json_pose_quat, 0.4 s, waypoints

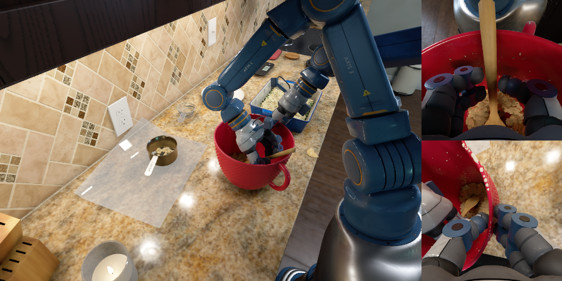R 166 430 1058, -31 41 -86, 92 -9 -38, 1, tips 0 -13 117, 15 10 120, -15 11 120. L 49 397 1027, -1 -76 -65, -100 7 -7, 16, tips 0 20 108, 15 -19 109, -16 -19 109. Camera -435 306 1491, 65 37 -66, 50 -86 1
{"right": {"position": [0.166, 0.430, 1.058], "rotation": [0.266, -0.739, -0.619, -0.010], "gripper": 0.001, "thumb": [0.000, -0.013, 0.117], "index": [0.015, 0.010, 0.120], "middle": [-0.015, 0.011, 0.120]}, "left": {"position": [0.049, 0.397, 1.027], "rotation": [0.285, 0.608, -0.675, 0.306], "gripper": 0.016, "thumb": [0.000, 0.020, 0.108], "index": [0.015, -0.019, 0.109], "middle": [-0.016, -0.019, 0.109]}}

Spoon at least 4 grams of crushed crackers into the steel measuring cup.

{"right": {"rotation": [0.267, -0.739, -0.619, -0.010], "gripper": 0.000, "thumb": [0.000, -0.008, 0.114], "index": [0.015, 0.006, 0.118], "middle": [-0.015, 0.007, 0.119]}, "left": {"position": [0.050, 0.397, 1.028], "rotation": [0.281, 0.609, -0.674, 0.309], "gripper": 0.010, "thumb": [0.000, 0.016, 0.107], "index": [0.015, -0.016, 0.109], "middle": [-0.016, -0.016, 0.109]}}
